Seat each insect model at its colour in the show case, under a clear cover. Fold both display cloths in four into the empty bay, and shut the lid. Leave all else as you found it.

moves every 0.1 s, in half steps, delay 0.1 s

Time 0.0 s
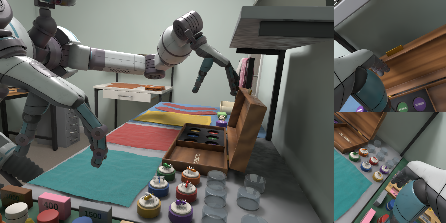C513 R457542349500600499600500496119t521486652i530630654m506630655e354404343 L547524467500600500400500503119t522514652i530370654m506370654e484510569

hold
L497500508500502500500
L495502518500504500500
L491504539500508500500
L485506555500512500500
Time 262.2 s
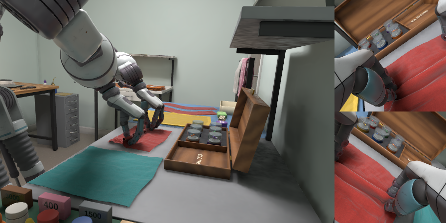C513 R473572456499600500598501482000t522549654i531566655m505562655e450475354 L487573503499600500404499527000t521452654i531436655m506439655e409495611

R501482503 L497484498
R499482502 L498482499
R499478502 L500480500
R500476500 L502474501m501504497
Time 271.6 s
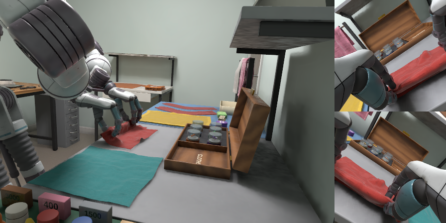C513 R454568461532595494593467483017t522540653i530579655m506576655e448493366 L464569508531595491409532526020t521462654i530423656m506420656e383492623

R496502499501500510500i500507500m500508500 L494500501502500508500m500496499e514492500
R494500501501500510500i500504500m500505500 L494500501503500509500
R494500501503500509500 L496500502503500509500
R494498501503500509500 L496500502503500509500
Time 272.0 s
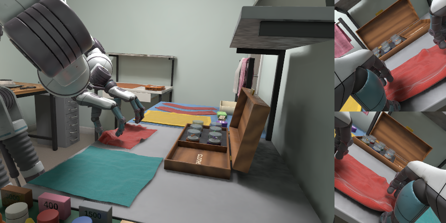C513 R452569461525597495595474482049t522523653i530593655m506593655e447492364 L463569508525596493407526526050t522477653i530407655m506407655e385491623

R496498499502500508500e500490493 L496498502503500509500
R496498502502500508500 L496498499503500509500
R496498502502500508500 L494498501501500510500
R494500501502500511500 L494500501502500511500
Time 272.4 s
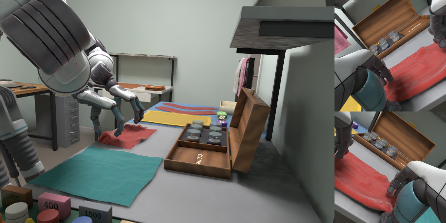C513 R451568462520598496596480482050t522523653i530593655m506593655e447491363 L461569509519598495406520527051t522478653i530407655m506407655e387489623

R496498499502500511500 L496498502503500509500
R496498499501500510500 L496498499503500509500
R496498499502500508500 L494498501502500508500
R494498501502500508500 L494498501502500508500
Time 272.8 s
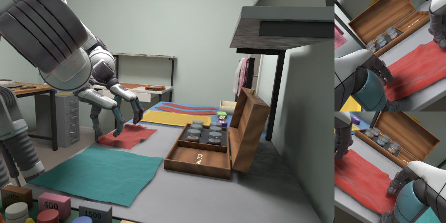C513 R450568462513599497597487482050t522523653i530593655m506593655e446490361 L460569509512599497405513527051t522478653i530407655m506407655e389489623

R493500503503500507500 L493500503503500507500
R491502503501500506500e503498502 L491502503501500506500
R486504503 L486504503502500504500
R483504503499500504500 L483504503501500506500
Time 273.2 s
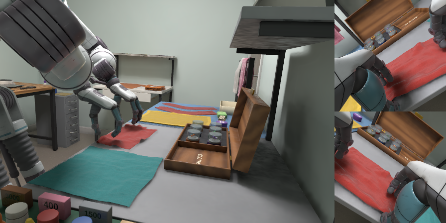C513 R448568462508600499598492482050t522523653i530593655m506593655e446490360 L459569510508600498404508527051t522478653i530407655m506407655e390488623

R479506506501500506500 L481506504501500506500
R479504506501500506500 L479506506501500506500
R479506506501500506500 L478508505501500506500
R481506504501500506500 L481506504501500506500
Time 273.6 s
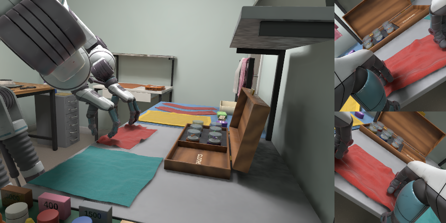C513 R444569463505600499598495482050t522523653i530593655m506593655e445492361 L455570510504600499404504527051t522478653i530407655m506407655e389487624

R483506503501500506500e498504503 L483504503502500504500
R486504503e501502503 L486504503502500504500
R489502502501500503500e501500503 L489502502
R492504502501500503500 L492502502501500503500
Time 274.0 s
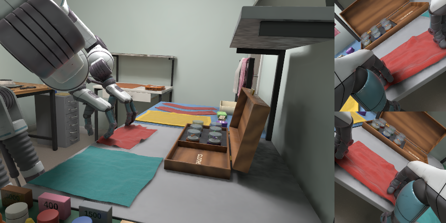C513 R441570464502600500598498482050t522523653i530593655m506593655e445493361 L451571511501600500404501527051t522478653i530407655m506407655e388487624

hold
hold
hold
R500494500 L502496501
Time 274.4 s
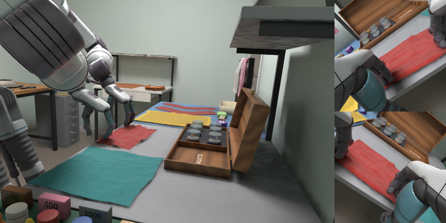C513 R440571464500600500598500482050t522523653i530593655m506593655e445493361 L450571511500600500404500527051t522478653i530407655m506407655e388487624

R500490500501500503500 L503492499501500503500
R503482499501500506500 L504484498501500506500
R506480499501500506500 L505480496501500506500
R512486501501500506500 L513484494501500506500
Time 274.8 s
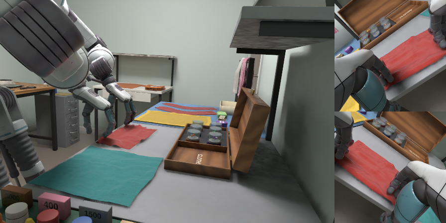C513 R440568464498600500598502481050t522523653i530593655m506593655e445492361 L450569511498600500404498527051t522478653i530407655m506407655e388486624

R518496502501500506500 L520496492501500506500
R522502503501500506500 L527500489501500506500
R523502501e507486497 L527502489502500504500e529510485
R523502501501500503500 L527500489502500504500
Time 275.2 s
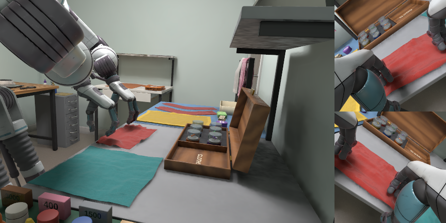C513 R443567465494600501598506482050t522523653i530593655m506593655e445490359 L454568509494600501404494527051t522478653i530407655m506407655e392487623

R523502501501500503500 L527502489
R521504502501500506500 L524504489501500503500
R518508502 L520510492501500503500
R513516499 L515516496
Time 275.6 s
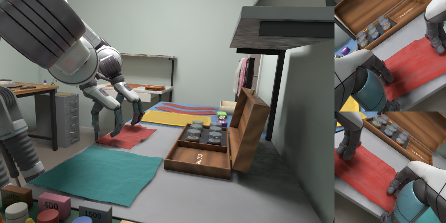C513 R447568465492600501598508482050t522523653i530593655m506593655e446488358 L459568508492600502404492527051t522478653i530407655m506407655e397489620

R507520500 L509520497
R503518499 L503518499
R500512500 L500514500
Re502498504
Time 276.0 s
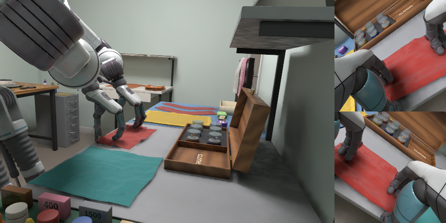C513 R449571465491600501598509482050t522523653i530593655m506593655e445489358 L461572507491600502404491527051t522478653i530407655m506407655e398491618

hold
R500500500
R500502500
hold
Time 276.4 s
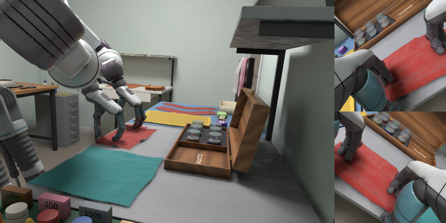C513 R449572465492600502598509482050t522523653i530593655m506593655e446489358 L461573507492600502404491527051t522478653i530407655m506407655e398492618

hold
R499500502 L497500501
R497500501 L494500501
R494500501 L491500503
R494500501 L488500504
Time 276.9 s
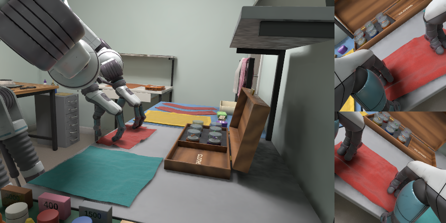C513 R448572465492600502598509482050t522523653i530593655m506593655e446489359 L460573507492600502404491527051t522478653i530407655m506407655e398492618

R493500503 L486500503
R494500501 L486500503
R493500500 L486500503
R493500500 L486500503
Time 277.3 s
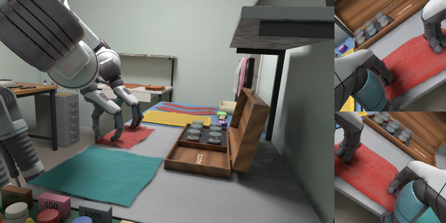C513 R447572465492600502598508482050t522523653i530593655m506593655e445490359 L457572508492600502404491527051t522478653i530407655m506407655e396491619

R494500501 L489500502
R496500502 L492500502
hold
hold
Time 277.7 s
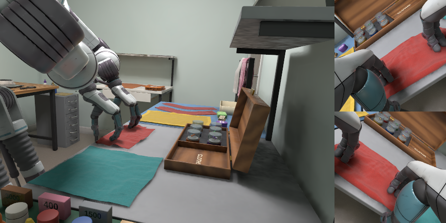C513 R446572465492600502598508482050t522523653i530593655m506593655e445490359 L455572508492600502404491527051t522478653i530407655m506407655e395490620

hold
R498502499 L497502501
R497502501
R494502501 L492502502
L491502503
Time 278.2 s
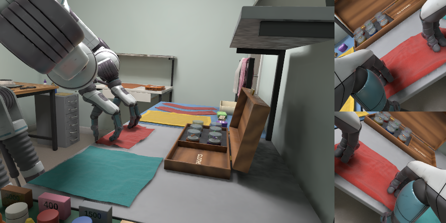C513 R446572465492600502598508482050t522523653i530593655m506593655e445490359 L455573508492600502404492527051t522478653i530407655m506407655e394490620

R494502501 L488502504
R493502503 L488502504
R492502502 L488502504
R493502503 L488502504
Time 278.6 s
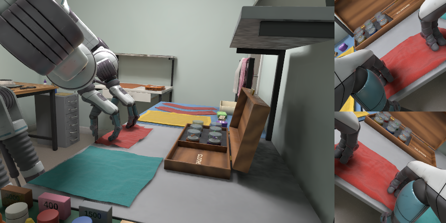C513 R445572466492600502598508482050t522523653i530594655m506593655e445491360 L452573509492600502404492527051t522478653i530407655m506407655e393490621

R493502503 L487502506i500500499
R493500503 L485502504
R493500503 L486502503
R494502501i500499499e504498505 L489500502
